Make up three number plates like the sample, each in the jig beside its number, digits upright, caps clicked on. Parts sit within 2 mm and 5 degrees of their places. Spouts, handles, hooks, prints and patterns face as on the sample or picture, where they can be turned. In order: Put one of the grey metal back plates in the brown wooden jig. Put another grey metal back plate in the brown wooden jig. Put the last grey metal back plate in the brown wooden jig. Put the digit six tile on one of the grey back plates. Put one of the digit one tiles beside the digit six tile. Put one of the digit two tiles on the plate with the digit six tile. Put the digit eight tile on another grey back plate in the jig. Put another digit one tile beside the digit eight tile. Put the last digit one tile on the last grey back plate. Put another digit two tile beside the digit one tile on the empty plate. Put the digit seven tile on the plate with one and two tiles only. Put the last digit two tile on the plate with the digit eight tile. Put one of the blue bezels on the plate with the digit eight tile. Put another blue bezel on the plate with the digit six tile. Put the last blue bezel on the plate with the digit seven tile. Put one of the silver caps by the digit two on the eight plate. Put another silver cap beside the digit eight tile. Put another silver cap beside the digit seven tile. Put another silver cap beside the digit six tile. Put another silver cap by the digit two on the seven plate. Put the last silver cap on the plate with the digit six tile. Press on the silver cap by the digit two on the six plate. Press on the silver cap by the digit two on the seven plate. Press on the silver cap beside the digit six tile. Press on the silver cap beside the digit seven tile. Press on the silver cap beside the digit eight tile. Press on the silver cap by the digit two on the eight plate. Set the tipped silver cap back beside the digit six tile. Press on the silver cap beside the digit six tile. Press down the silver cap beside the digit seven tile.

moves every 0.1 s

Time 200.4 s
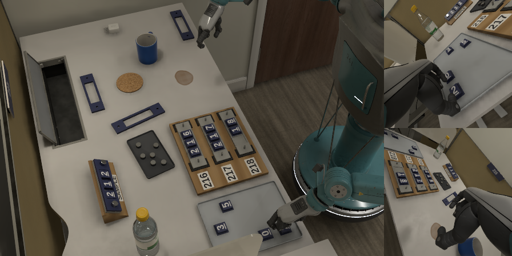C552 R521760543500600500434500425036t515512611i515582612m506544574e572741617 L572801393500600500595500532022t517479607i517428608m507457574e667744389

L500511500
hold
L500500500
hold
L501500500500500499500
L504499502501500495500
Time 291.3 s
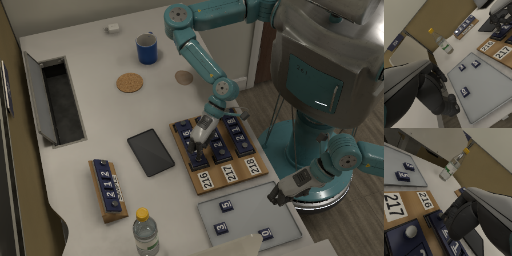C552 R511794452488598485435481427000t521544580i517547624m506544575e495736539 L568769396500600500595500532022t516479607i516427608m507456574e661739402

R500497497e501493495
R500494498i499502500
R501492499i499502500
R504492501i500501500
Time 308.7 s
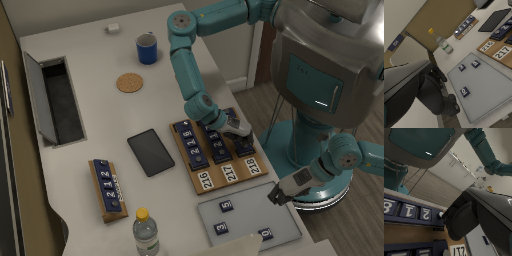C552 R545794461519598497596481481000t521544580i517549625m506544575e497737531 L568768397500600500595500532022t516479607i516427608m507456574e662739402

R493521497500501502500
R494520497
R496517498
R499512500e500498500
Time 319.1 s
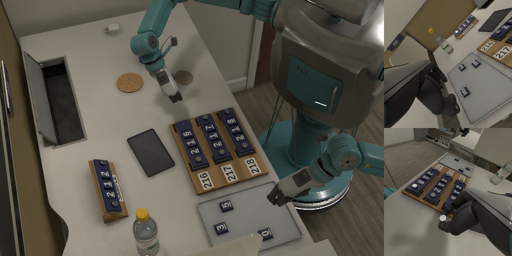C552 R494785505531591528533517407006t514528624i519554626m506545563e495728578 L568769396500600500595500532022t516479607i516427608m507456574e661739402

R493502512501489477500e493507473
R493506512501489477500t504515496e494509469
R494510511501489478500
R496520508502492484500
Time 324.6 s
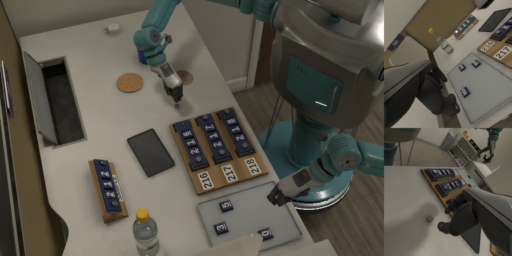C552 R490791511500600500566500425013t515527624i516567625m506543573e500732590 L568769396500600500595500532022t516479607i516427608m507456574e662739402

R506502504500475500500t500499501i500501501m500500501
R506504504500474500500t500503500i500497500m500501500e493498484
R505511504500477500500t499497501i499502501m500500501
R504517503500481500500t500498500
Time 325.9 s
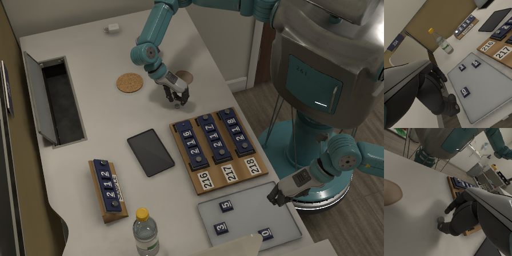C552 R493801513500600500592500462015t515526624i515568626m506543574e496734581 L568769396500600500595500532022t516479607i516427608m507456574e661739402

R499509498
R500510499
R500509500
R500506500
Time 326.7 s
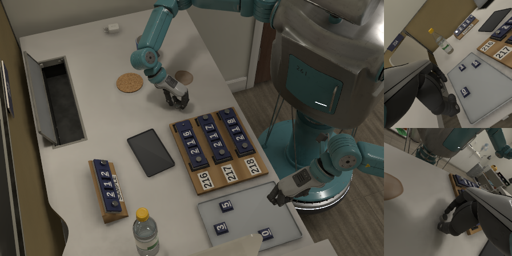C552 R493805512500600499593500462015t515526624i515568625m506543574e496736579 L568769396500600500595500532022t516479607i516427608m507456574e661739402

R500501500t500502500i500497500
R500500500t500505500i500495500
Ri500495500
Rt500504500i500494500
Rt500504500i500494500
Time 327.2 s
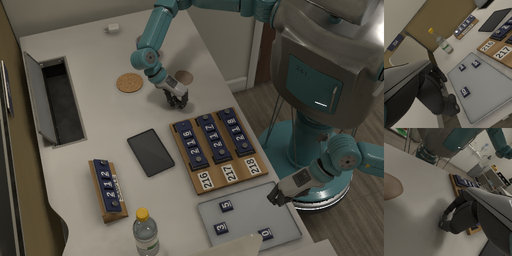C552 R493805512500600500593500463007t515531624i515562626m506543574e496735579 L568769396500600500595500532022t516479607i516427608m507456574e661739402

R500499500i501494500
R500494500t500499500i500497499
R500485499500501500500t500505499i501494498m500500499
R501472493500503500500t501510497i502490496m500500497
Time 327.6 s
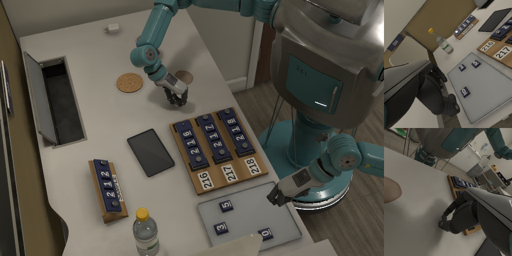C552 R493800512500600500592500461006t515530625i516559625m506543574e496735580 L568769396500600500595500532022t516479607i516427608m507456574e661739402

R503464484500506500500t501515496i502488496
R507470468500512500500m500500497e496489487
R510482454500517500500t501514496i501488496m500500497
R511496450501518500500m500500497
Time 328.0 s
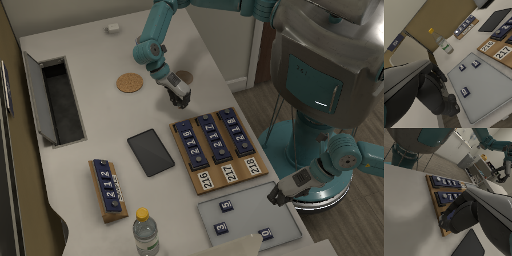C552 R496789497500600500583501445005t515532624i516559625m507544570e495731575 L568769396500600500595500532022t516479607i516427608m507456574e661739402

R510506456500517500500i502487496m500500497
R506513472499511500500m500500497
R503515487499505500500
R501510496m500500497
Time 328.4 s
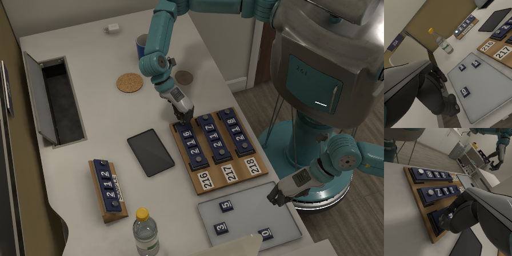C552 R498794486500600500575500434005t515532624i516559626m507544567e493732568 L568769396500600500595500532022t516479607i516427608m507456574e661739402

hold
Rm500500497
hold
hold
R500501499m500501499
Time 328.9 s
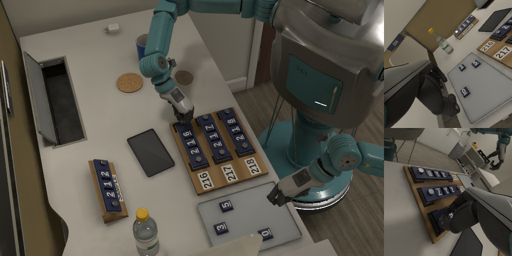C552 R498795486500600500575500434005t515532624i516559626m507544564e493733567 L568769396500600500595500532022t516479607i516427608m507456574e661739402

R500502497
R500503497
R500504498
R500505499
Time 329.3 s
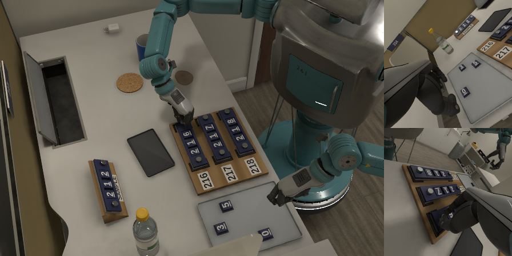C552 R498795485500600500575500434005t515532624i516559626m507545563e493733566 L568769396500600500595500532022t516479607i516427608m507456574e661739402

R500505500
R500505500
R500505500
hold
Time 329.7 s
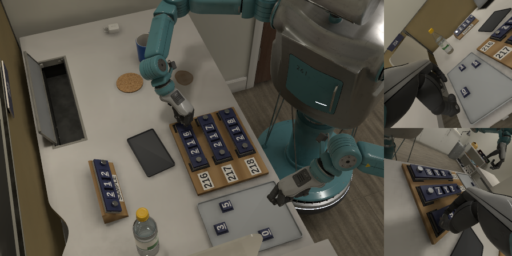C552 R498796485500600500575500434005t515532624i516558625m507545563e493733566 L568769396500600500595500532022t516479607i516427608m507456574e661739402

hold
hold
R500502501
R501501501
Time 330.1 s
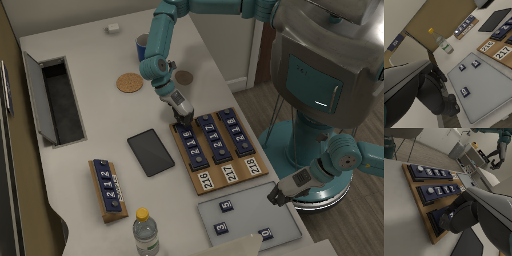C552 R498796485500600500575500434005t515532624i516559626m507545563e493733566 L568769396500600500595500532022t516479607i516427608m507456574e661739402

R501501500
hold
R501500500
hold
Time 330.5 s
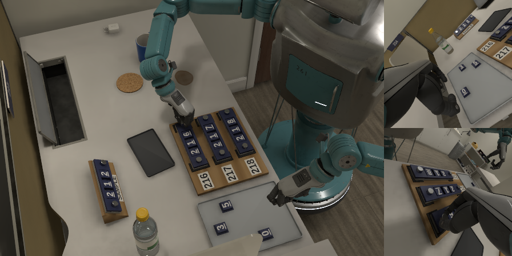C552 R498796485500600500575500434005t515532624i516559626m507545563e493733566 L568769396500600500595500532022t516479607i516427608m507456574e661739402

R500500500
hold
Rt503513496i502488496
hold
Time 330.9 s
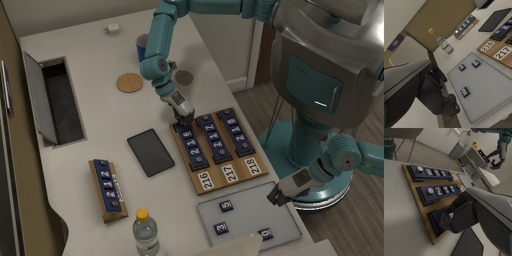C552 R498796485500600500575500434005t516532624i516559626m507545563e493733566 L568769396500600500595500532022t516479607i516427608m507456574e661739402

R499500499
R499501499
hold
R500502500
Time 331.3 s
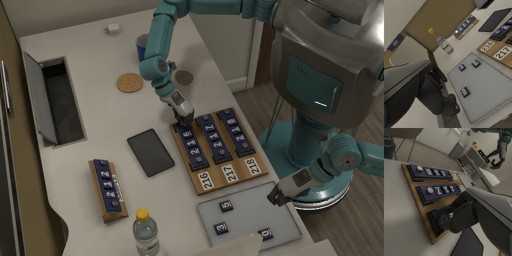C552 R498796485500600500575500434004t517533624i516559626m507545563e493734566 L568769396500600500595500532022t516479607i516427608m507456574e661739402

R500503500
hold
hold
Rt500509497i502491497
Rt500503499i501497499
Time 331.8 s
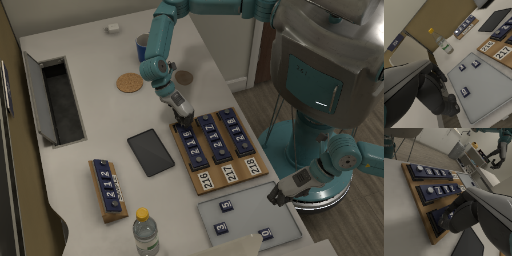C552 R498797485500600500575500434004t517532624i516559626m507545563e493734566 L568769396500600500595500532022t516479607i516427608m507456574e661739402

Rt500499500i500501500
Rt500499500i499501500
Rt500498500i499502500
Rt500498500i499503500
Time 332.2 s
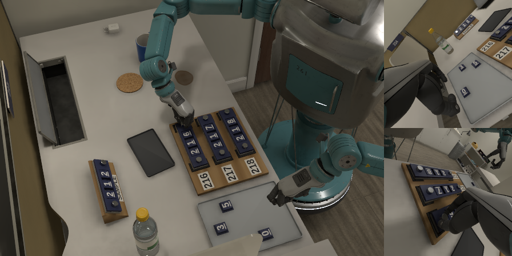C552 R498797485500600500575500434007t517530624i515560626m507545563e493734566 L568769396500600500595500532022t516479607i516427608m507456574e661739402

Rt500494500i500508500m500500502
Rt499493500i499512500m500499505
Rt499495500i500512499m500499504
R500500500t499498500i500510499m500499507
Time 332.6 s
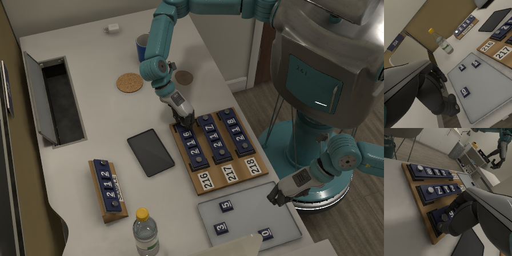C552 R498797485500600500575500434018t516524624i515570625m507544567e493734566 L568769396500600500595500532022t516479607i516427608m507456574e661739402

Rm499500506
Ri500499500m499500506
Ri500496501
R500499500i500495501
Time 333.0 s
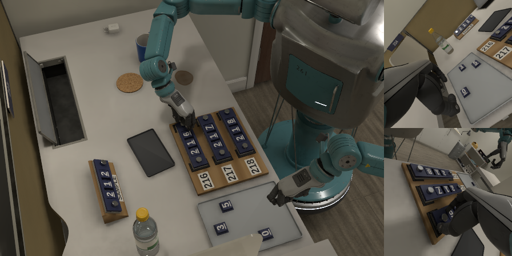C552 R498797485500600500575500434020t516524624i515573625m506543574e493734566 L568769396500600500595500532022t516479607i516427608m507456574e661739402

R500497500
R500492500
R500488500e500492500
R500486500
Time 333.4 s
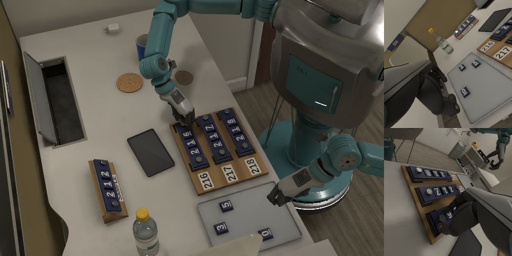C552 R498794485500600500575500434018t516524624i516570625m506543574e493732566 L568769396500600500595500532022t516479607i516427608m507456574e662739402

R500485500
R500491500
hold
hold
hold
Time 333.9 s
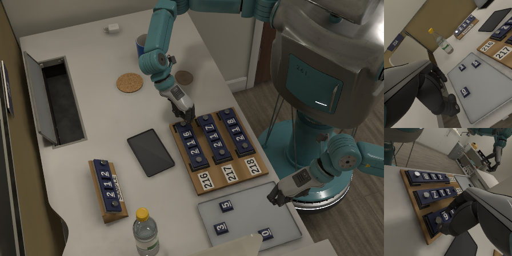C552 R498790485500600500575500434018t516524624i516570625m506543574e493731566 L568769396500600500595500532022t516479607i516427608m507456574e662739402

Rt515505500i500508501m500500505
Rt539525492i501537496m499511532
Rt550545477i505558484m498554551
Rt537560461i508557476m498598530
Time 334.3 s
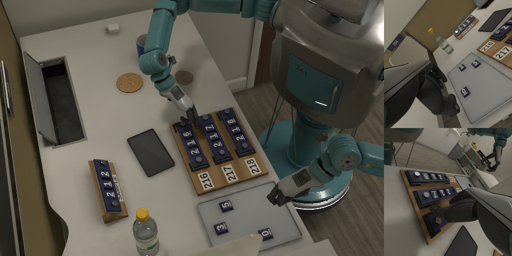C552 R498790485500600500575500434025t561552613i518615619m504569619e493731566 L568769396500600500595500532022t516479607i516427608m507456574e662739402

Rt503562454i509536479m500599496
Rt489541468i507516487
Rt488519486i504507493m501514491
Rt496500501i498493506m500493505
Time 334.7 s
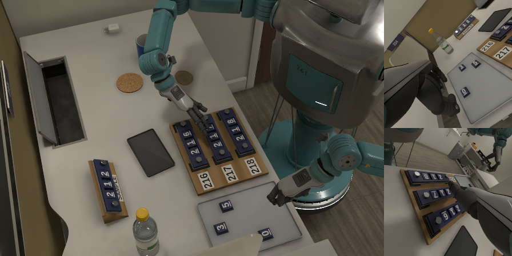C552 R498790485500600500575500434027t559602575i526640601m505648607e493731566 L568769396500600500595500532022t516479607i516427608m507456574e662739402

Rt497486510i491464523m499453521
Rt489472513i490429527m500412500
Rt478460508i495419515m501411468
Rt468455496i500443502m502441453
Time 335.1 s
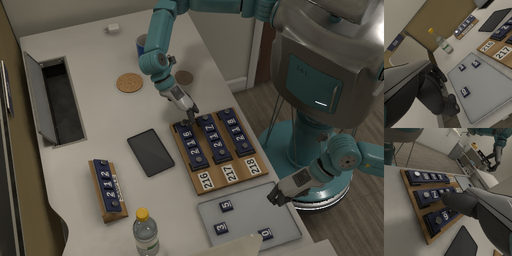C552 R498790485500600500575500434000t543572587i516566628m505553600e493731566 L568769396500600500595500532022t516479607i516427608m507456574e662739402

Rt476468494i501473497
Rt484480497i500494499m501496488
Rt495494498i500498499m501499493
hold
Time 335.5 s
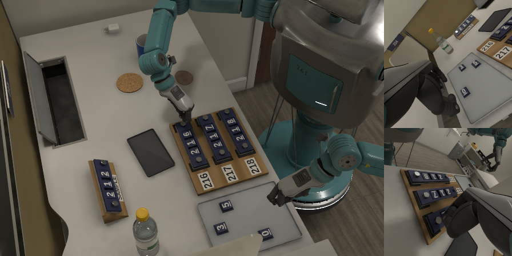C552 R498790485500600500575500434000t524546582i517550625m506544577e493731566 L568769396500600500595500532022t516479607i516427608m507456574e662739402

R499501501499500498500t498498499i500496499
R498503502496500496500t499499499i500499500
R496505504494500494500t499499499
R496506504493500492500t499500499
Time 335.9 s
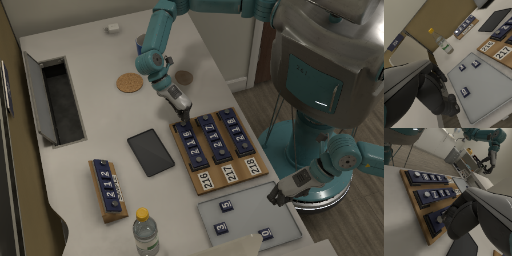C552 R498791485505600495575493434000t522544581i517548625m507544575e493733568 L568769396500600500595500532022t516479607i516427608m507456574e662739402

R496505504494500493500
R497504503496500495500
Rt499500500
hold
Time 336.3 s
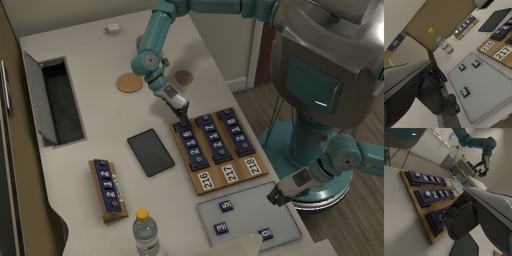C552 R497792486513599489574483435000t521544580i517548625m507544575e494735570 L568769396500600500595500532022t516479607i516427608m507456574e662739402

hold
R501502498
R501504497
R500505498
R499505500499500500500
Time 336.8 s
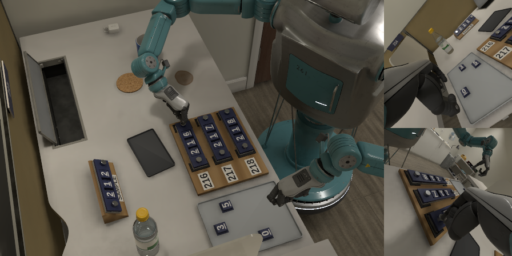C552 R497794486513599489574483435000t521544580i517548625m507544575e493736569 L568769396500600500595500532022t516479607i516427608m507456574e662739402

R497506500
R496507500
R496508500
R497508501501500500500
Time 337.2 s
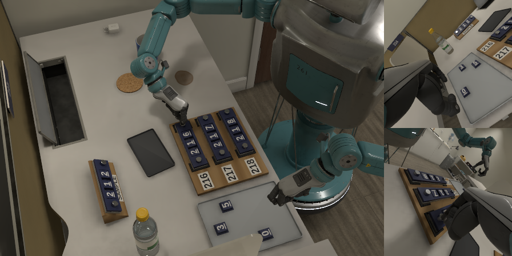C552 R496794485513598488574482435000t521544580i517548625m507544575e494736569 L568768396500600500595500532022t516479607i516427608m507456574e662739402

hold
hold
R499509501
R500510502
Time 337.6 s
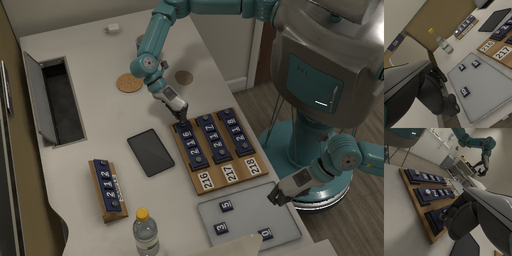C552 R496794485514598488574482435000t521544580i517548624m507544575e493736569 L568769396500600500595500532022t516479607i516427608m507456574e662739402

R500512503
R500514503
R499514503
hold
